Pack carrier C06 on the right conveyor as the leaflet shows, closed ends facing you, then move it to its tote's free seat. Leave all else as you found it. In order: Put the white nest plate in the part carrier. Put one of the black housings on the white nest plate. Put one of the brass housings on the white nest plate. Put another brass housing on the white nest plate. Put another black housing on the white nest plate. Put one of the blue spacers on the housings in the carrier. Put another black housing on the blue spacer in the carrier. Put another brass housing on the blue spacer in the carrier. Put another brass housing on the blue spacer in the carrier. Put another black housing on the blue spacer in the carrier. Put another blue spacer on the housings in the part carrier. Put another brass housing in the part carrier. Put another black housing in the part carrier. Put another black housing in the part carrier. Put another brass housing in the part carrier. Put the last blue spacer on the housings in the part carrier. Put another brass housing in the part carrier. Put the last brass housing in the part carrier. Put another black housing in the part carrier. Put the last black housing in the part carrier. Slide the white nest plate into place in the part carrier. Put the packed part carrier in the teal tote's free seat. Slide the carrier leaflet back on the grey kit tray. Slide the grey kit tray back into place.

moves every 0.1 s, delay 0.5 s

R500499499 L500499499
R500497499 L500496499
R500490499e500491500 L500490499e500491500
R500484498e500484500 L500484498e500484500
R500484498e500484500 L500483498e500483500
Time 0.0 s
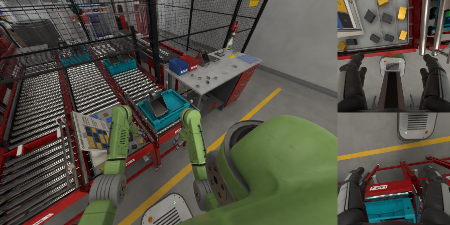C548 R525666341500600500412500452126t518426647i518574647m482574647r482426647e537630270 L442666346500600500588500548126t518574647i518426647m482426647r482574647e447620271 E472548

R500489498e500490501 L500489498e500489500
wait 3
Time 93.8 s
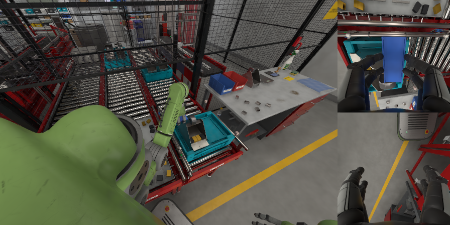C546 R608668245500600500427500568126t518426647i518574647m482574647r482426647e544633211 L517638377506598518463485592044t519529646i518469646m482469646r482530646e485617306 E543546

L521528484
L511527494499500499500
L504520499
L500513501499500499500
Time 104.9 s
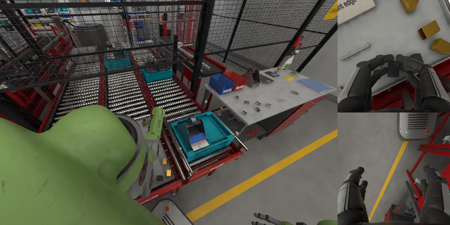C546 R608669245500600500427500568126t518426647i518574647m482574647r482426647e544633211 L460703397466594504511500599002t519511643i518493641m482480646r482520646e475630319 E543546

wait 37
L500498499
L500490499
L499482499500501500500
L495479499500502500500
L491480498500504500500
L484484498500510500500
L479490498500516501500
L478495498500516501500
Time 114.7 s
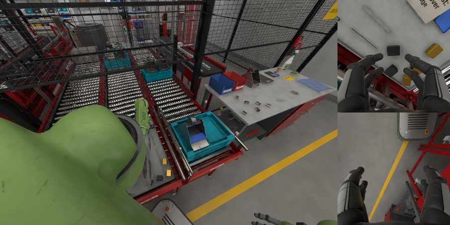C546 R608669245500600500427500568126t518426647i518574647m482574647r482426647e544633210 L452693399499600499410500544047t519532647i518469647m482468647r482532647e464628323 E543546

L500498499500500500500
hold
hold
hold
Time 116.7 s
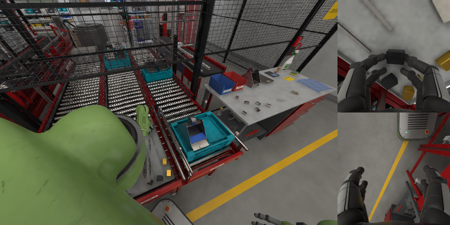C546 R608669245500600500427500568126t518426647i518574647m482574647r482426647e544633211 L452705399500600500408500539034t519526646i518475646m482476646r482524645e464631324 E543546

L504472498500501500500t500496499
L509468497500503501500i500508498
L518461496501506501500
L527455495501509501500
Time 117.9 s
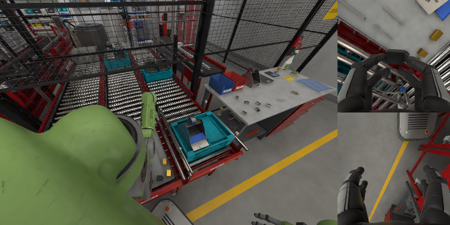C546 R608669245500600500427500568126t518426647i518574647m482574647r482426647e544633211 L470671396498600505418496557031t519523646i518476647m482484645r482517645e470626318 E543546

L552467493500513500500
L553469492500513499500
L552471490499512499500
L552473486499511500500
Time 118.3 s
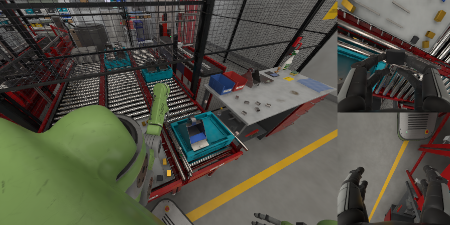C546 R608669245500600500427500568126t518426647i518574647m482574647r482426647e544633211 L490654394498600506430494571031t519523646i518476647m482484645r482517645e478618318 E543546

L552478479500511500500
L549485472499511499500
L541496464498509499500
L531506457498506500500
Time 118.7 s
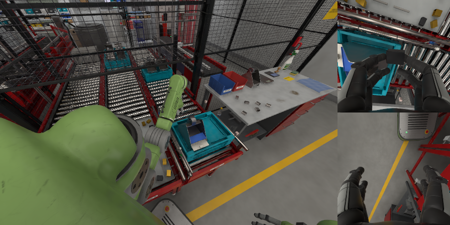C546 R608669245500600500427500568126t518426647i518574647m482574647r482426647e544633211 L513640391499600507445494583031t519523646i518476647m482484645r482517645e487608320 E543546

Re501501500 L520518452498503500500e497504470
L512527452498501499500
L506535460497500499500
L502539471
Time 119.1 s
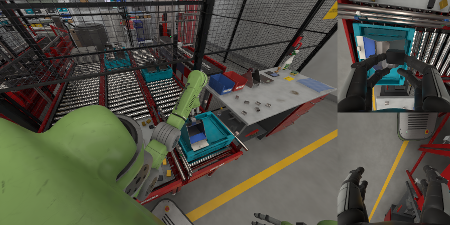C546 R607669244500600500427500568126t518426647i518574647m482574647r482426647e544633210 L536632381499600506459495591031t519523646i518476647m482484645r482517645e496600318 E543546

L499537487
L497532499
L496523504499500500500
L496515504
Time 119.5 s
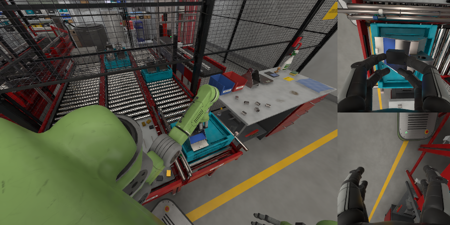C545 R607670245500600500427500568126t518426647i518574647m482574647r482426647e544634211 L544642361500600503463497593031t519523646i518476647m482484645r482517645e496604306 E543546

L497507502
hold
hold
hold
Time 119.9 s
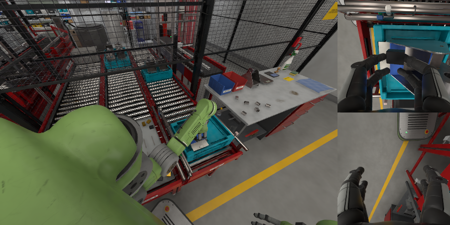C545 R608670245500600500427500568126t518426647i518574647m482574647r482426647e544634211 L544658356499600501463499593031t519523646i518476647m482484645r482517645e494616301 E543546

hold
L500504500499499501500
L500508500
L500510499499499501500
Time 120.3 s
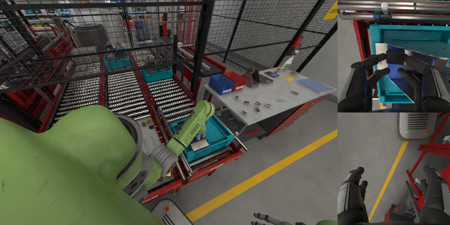C545 R608669245500600500427500568126t518426647i518574647m482574647r482426647e544634211 L544661357500600501463499593031t519523646i518476647m482484645r482517645e493618302 E543546

L499510499
L498510499
L497508499
L497504498
L496502498
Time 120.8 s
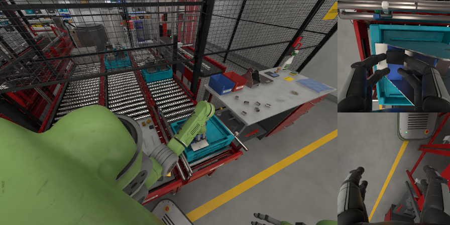C545 R608670245500600500427500568126t518426647i518574647m482574647r482426647e544634211 L544663357499600500462499593031t519523646i518476647m482484645r482517645e494619302 E543546

hold
L498501499t500498500i500506498
Lt500499500i500502499
Lt500501500i500499500m500499500r500501500
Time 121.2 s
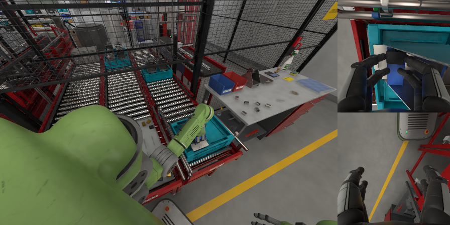C546 R608670245500600500427500568126t518426647i518574647m482574647r482426647e544634211 L543667357498600499462500592031t519523646i518476647m482484645r482517645e494621302 E543546

Lt500501500i500498500m500498500r500502500
Lt500502500i500498500m500497500r500503500
Lt500503500i500498500m500497500r500503500
Lt500506500i500495500m500492501r500508501
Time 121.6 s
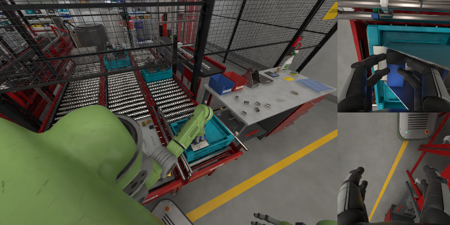C545 R607670245500600500427500568126t518426647i518574647m482574647r482426647e544634211 L543668357498600499462500592031t518523646i518476646m482484645r482517645e493622302 E543546

Lt500508500i500494500m500488501r500511501
Lm500489501r500511501
Lt500503500m500492501
L500498499t500499500r500504501
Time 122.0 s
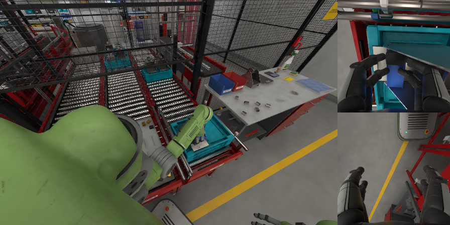C546 R608669245500600500427500568126t518426647i518574647m482574647r482426647e544634211 L543668357498600499462500592035t518525646i518474646m482483645r482518645e493622301 E543546

L500489500t500499500
L501479499
L502475491500499500500m500499500
L503476484500497500500
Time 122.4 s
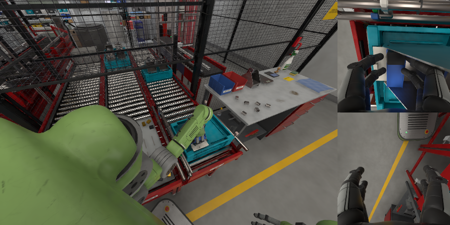C545 R608670245500600500427500568126t518426647i518574647m482574647r482426647e544634211 L543668357498600499462500592046t518531646i518470647m482474646r482526646e493622302 E543546

L499479481500493500500
L493483481499488500500i500501500m500501500r500499500
L486491487499485500500m500500501r500501500
L481498495499483500500m500500501r500501500
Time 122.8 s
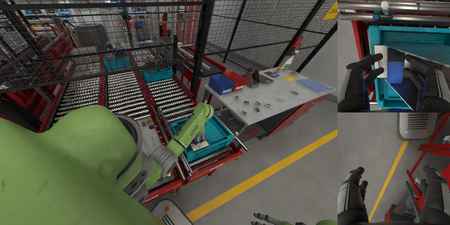C546 R608670245500600500427500568126t518426647i518574647m482574647r482426647e544634211 L543664357498600500462500592048t518532646i518468647m482469646r482532647e493619302 E543546

L478502500498482500500m500499500r500501500
L477505503498482501500
L477507505499482501500
L477508505499482500500
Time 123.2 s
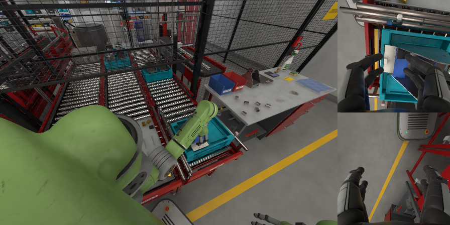C545 R607670245500600500427500568126t518426647i518574647m482574647r482426647e544634211 L542654349498600500452500588048t518532646i518468647m482468646r482532647e491615298 E543546

L475508507499482500500
Re500501500 L475508508500483501500e491503497
L475508509500483501500e492502497
L475507510499482500500e492502499
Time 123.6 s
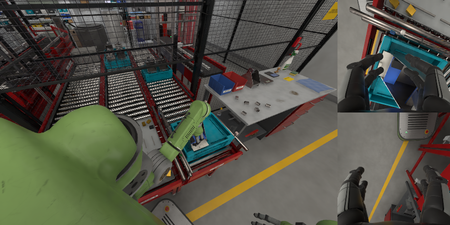C545 R608669245500600500427500568126t518426647i518574647m482574647r482426647e544634211 L535654349499600498433501574048t518532646i518469647m482468647r482532647e487617295 E543546

L474507511499482500500e493502500
L475506512500483500500e494502501
L475505513500483500500e495501501
L474504514500482500500e495500503
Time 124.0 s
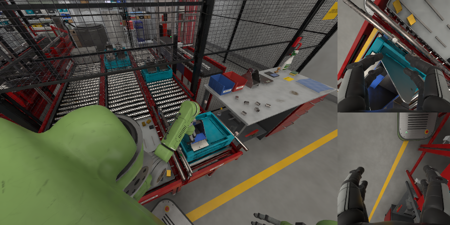C545 R608670245500600500427500568126t518426647i518574647m482574647r482426647e544634211 L523659352500600496413501550048t518532646i518469647m482468647r482532647e482620294 E543546

L474503516500482500500e496502506
L475502516500484501500e497503507
L485501509501490501500e498502504
L495500502
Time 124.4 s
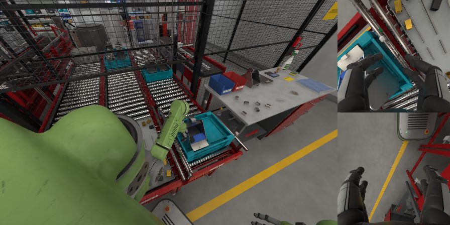C545 R608669245500600500427500568126t518426647i518574647m482574647r482426647e544634211 L512662357501600495403502525048t518532646i518469647m482468647r482532647e479621294 E543546

hold
L500499499500500500500
L500499499
hold
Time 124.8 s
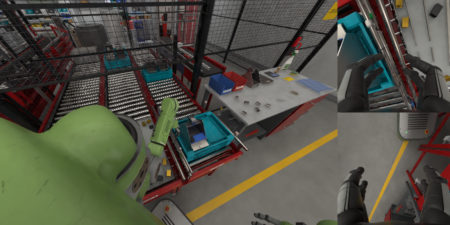C545 R608669245500600500427500568126t518426647i518574647m482574647r482426647e544634211 L501663364503600495400502498048t518532646i518469647m482468647r482532647e477621297 E543546

L497500501500499500500
L488500508500493500500e498497505
L478499516500486500500e496496510
L473498521500483500500e496497514
